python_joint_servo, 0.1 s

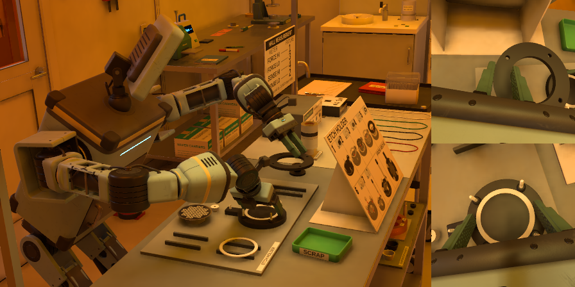R joints 127 24 -99 85 -62 52 -37, 572 16 43, 2 62 -79, 100 -3 0, 99. L joints 136 57 -95 113 -112 62 51, 611 241 138, 69 -17 -70, -23 -97 1, 27. Torso joints 355. Base. Camera 1175 -1488 832, -42 84 -34, 90 43 -5
right.servo_j([2.208, 0.424, -1.720, 1.480, -1.090, 0.904, -0.645])
right.gripper.move(0.099)
left.servo_j([2.380, 0.993, -1.665, 1.978, -1.961, 1.075, 0.889])
left.gripper.move(0.027)
torso.move(0.355)
base.move(0.000, 0.000, 0.000)

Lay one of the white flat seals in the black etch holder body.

right.gripper.move(0.110)
left.servo_j([2.380, 0.993, -1.664, 1.978, -1.960, 1.075, 0.889])
left.gripper.move(0.022)
